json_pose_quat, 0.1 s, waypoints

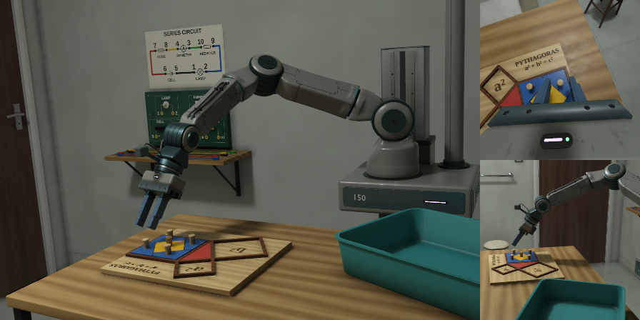R 627 -450 84, 55 -15 -82, -27 -96 -1, 36. Base. Camera 1598 325 443, -87 -46 -18, -46 89 -6
{"arm": {"position": [0.627, -0.450, 0.084], "rotation": [0.038, 0.945, -0.131, 0.298], "gripper": 0.036}, "base": [0.000, 0.000, 0.000]}

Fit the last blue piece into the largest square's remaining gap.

{"arm": {"position": [0.613, -0.446, 0.105], "rotation": [0.039, 0.945, -0.133, 0.295], "gripper": 0.072}, "base": [0.000, 0.000, -0.001]}
